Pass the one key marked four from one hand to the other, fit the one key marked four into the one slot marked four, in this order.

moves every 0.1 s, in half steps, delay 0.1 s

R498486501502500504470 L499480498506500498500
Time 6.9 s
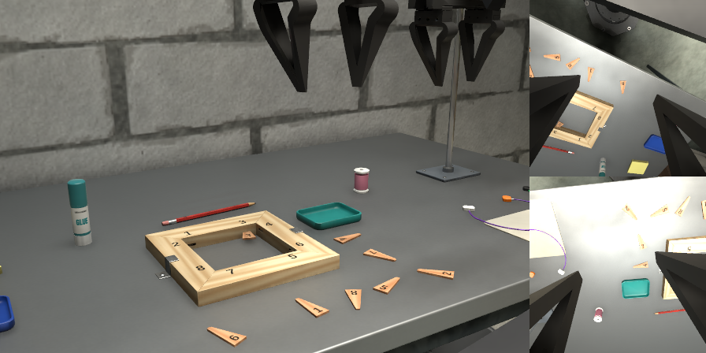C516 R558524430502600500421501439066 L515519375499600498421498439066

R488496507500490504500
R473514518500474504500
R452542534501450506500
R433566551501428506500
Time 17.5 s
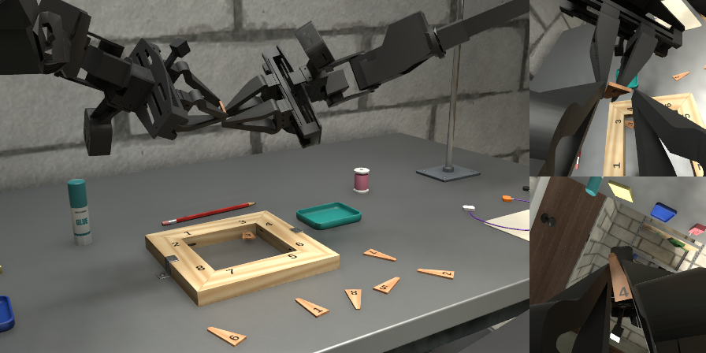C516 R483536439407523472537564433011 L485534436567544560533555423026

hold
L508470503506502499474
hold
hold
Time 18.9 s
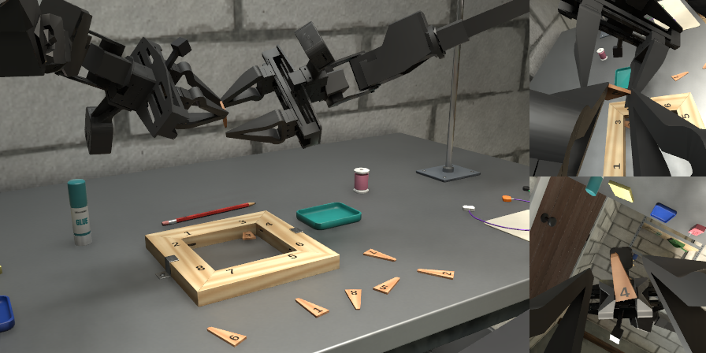C516 R483536439407524472537564433044 L486534436567545559531555423019

R631402535 L468426486545530544500
R634410533 L466446486551540557500
R620426525503502507500 L472472490554548564500
R582442513 L488488492556554569500
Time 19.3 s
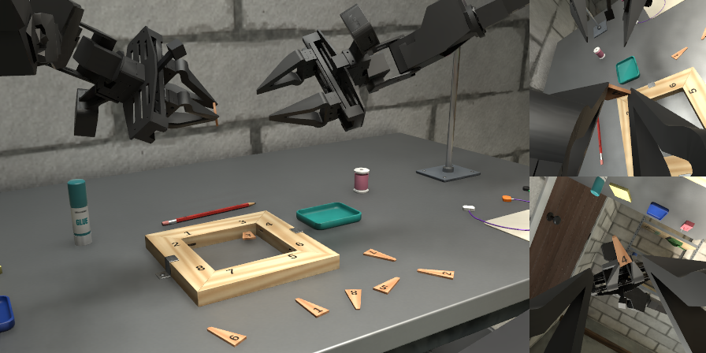C516 R500530443407523472536564433044 L482534433567550555505571430019

L503504497558558573500
L512524503556558574500
L521536508554558575500
L528542514555558572500
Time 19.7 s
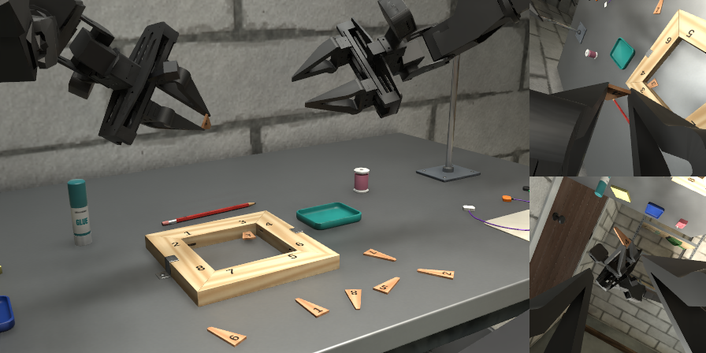C516 R509527445407523473536564432044 L480538432561560551456580459019

L526544519558558573500
L524550520558558573500
L521564519556556574500
L518574516556556574500
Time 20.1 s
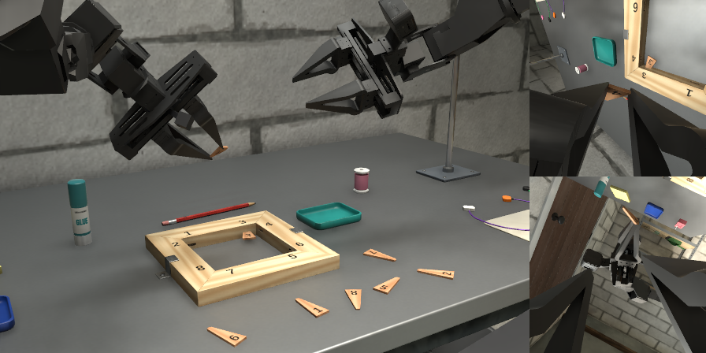C516 R510527444407523473536564432044 L483548434551568552419559502019

L516580513555554572500
L511572510549548564500
L507558510542540552500
L504538509534530538500
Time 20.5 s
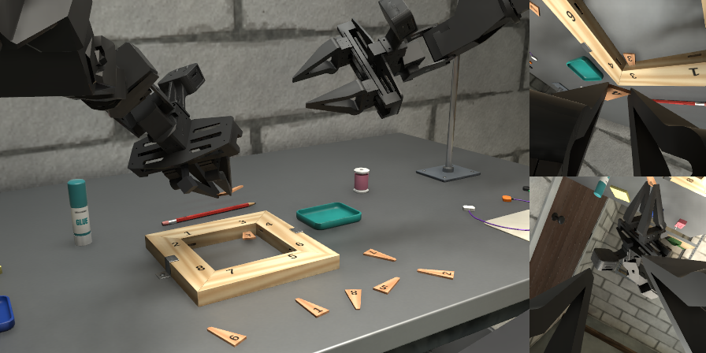C516 R510527444407523473536564432044 L486563436540571557411517542019

L503524507525520526500
L505508507
L507496506509504507500
hold
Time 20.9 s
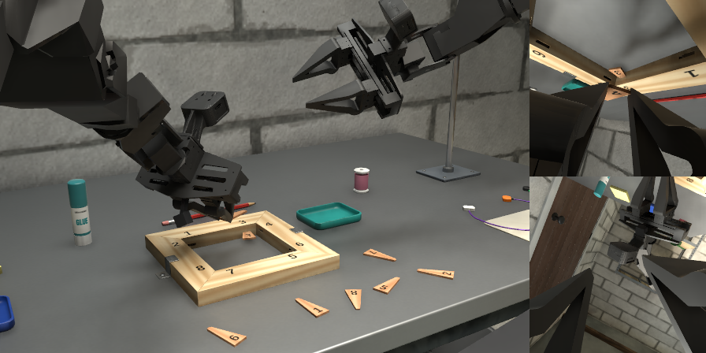C516 R510527444407523473536564432044 L485570437535570562417494555019

hold
L507486510506500499500
L507490517508500499500
L511502519
